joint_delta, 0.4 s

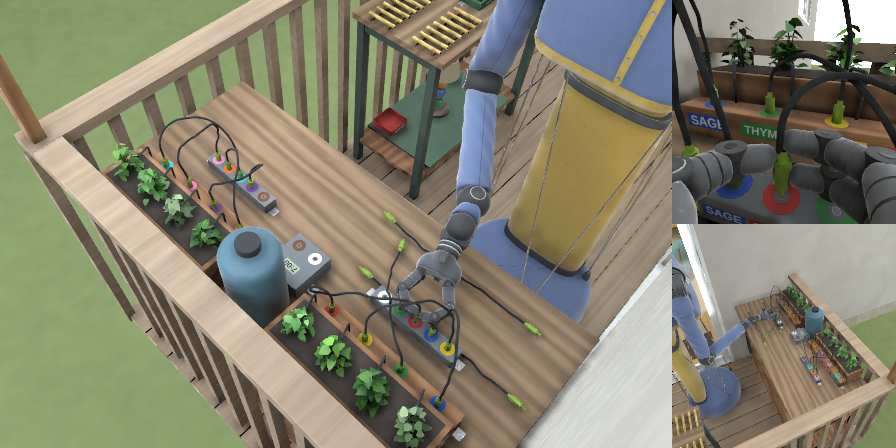R joints -1 11 -35 96 18 -13 99, 781 16 899, 95 26 -19, 26 -96 -2, 6, tips 0 -17 158, 15 7 160, -15 15 159. Torso joints 943. Base. Camera 1377 341 2195, -41 -41 -81, -70 71 0

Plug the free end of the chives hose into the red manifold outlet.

R505497500489498498499494t500517490i500486492m500487494 B500500500
